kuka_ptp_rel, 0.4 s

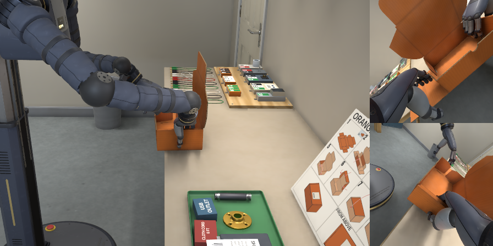R joints 51 28 -73 66 95 -60 -75, 524 -105 862, 2 -3 -100, -14 99 -4, 3, tips 18 50 119, 21 68 124, 4 68 123, -12 68 121, -28 70 110. L joints -8 31 -30 121 -9 -59 44, 421 173 888, 17 -1 -98, -98 5 -17, 76, tips 15 -1 124, 20 -91 125, 4 -93 125, -12 -92 122, -27 -93 108. Torso joints 835. Base. Camera 524 -1392 1505, 1 92 -40, 100 0 3

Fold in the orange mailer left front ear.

R: PTP_REL {A1 0.00, A2 0.02, A3 -0.02, A4 0.08, A5 -0.04, A6 0.02, A7 0.08}
R: GRIP(0.0)
L: PTP_REL {A1 2.51, A2 -11.07, A3 -4.43, A4 -1.50, A5 -7.53, A6 -10.04, A7 0.39}
L: GRIP(76.8)
L: SET_index({index_x -0.1, index_y -1.0, index_z 0.1})
